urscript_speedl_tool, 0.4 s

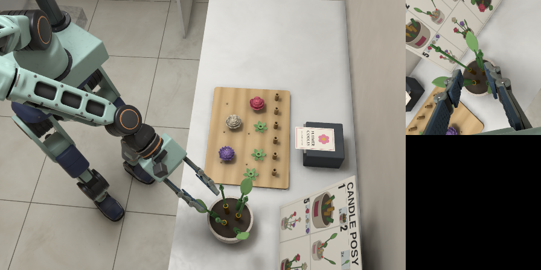R -65 952 355, 60 71 -38, -70 23 -67, 42. Camera 1162, -6 87 48, 100 7 0

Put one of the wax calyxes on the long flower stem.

speedl(in_tool([0.062, -0.173, -0.105, 0.27, 0.07, -0.48]), a=5)
rq_move(177)
